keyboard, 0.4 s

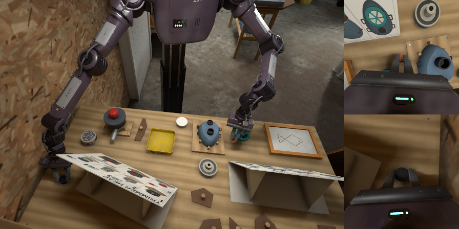R -473 883 315, 3 84 -55, -100 0 -6, 38. L 324 813 498, -11 94 -32, -94 1 35, 11. Base. Camera 902, 2 78 62, 100 -3 0

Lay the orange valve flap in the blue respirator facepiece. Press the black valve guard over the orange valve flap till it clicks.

R> x15 L> a43 r42 w48 q5 x11
